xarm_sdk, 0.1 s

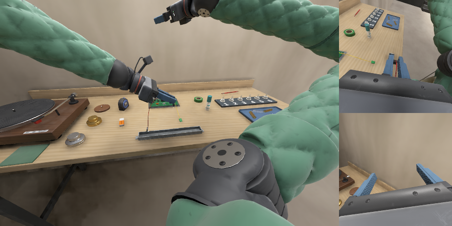R 492 -585 1316, 96 -27 -7, -22 -89 39, 110. L 331 -397 1035, -62 -62 -48, -71 71 0, 13. Camera 107 -78 1225, 50 -68 -54, -81 -59 0
right.set_servo_cartesian([491.6, -585.1, 1315.8, 100.4, -66.7, 64.7])
right.set_gripper_position(850)
left.set_servo_cartesian([330.6, -397.4, 1035.2, 179.8, -61.0, -134.9])
left.set_gripper_position(99)

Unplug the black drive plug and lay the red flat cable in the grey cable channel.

right.set_servo_cartesian([492.7, -585.1, 1315.3, 100.3, -66.7, 64.9])
left.set_servo_cartesian([328.3, -401.6, 1012.0, 179.8, -61.0, -134.8])
left.set_gripper_position(0)
